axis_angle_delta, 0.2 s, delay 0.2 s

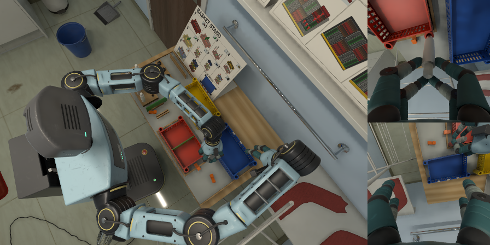R 574 -288 369, 0 0 -100, 0 100 0, 112, tips 19 -66 131, 19 66 131, -19 66 131, -19 -66 131. L 467 -179 175, -3 -37 -93, 100 -9 0, 17, tips 19 16 131, 19 -17 131, -19 -7 129, -19 7 128. Base. Camera 271 -231 1066, 16 27 -95, 92 -39 4

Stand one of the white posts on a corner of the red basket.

right rotation: -0.94 0.35 0.01 0.1; index: 0.0 0.0 0.0; middle: 0.0 0.0 0.0
left position: 0.0 0.1 -1.0; rotation: 0.01 0.95 -0.32 1.5; gripper: 0.2; thumb: 0.0 -0.5 -0.2; index: 0.0 1.1 -0.4; middle: 0.0 0.2 -0.1; ring: 0.0 -0.1 0.0
base: 0.0 0.0 0.0
